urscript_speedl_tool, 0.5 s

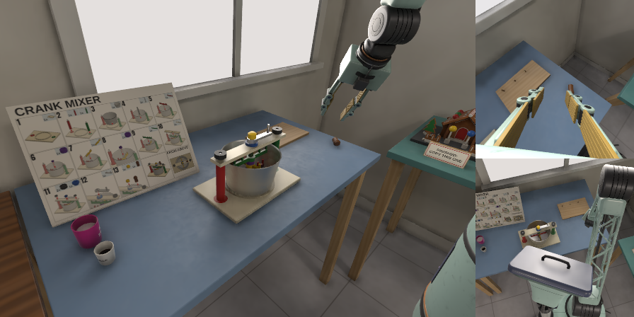R 361 323 904, -7 85 52, 96 19 -18, 60. Base. Camera 488, 2 51 86, 100 -3 0

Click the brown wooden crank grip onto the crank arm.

speedl(in_tool([0.010, 0.099, 0.146, -0.17, 0.23, -0.30]), a=5)
rq_move(168)
set_base([0.000, 0.000, 0.000])
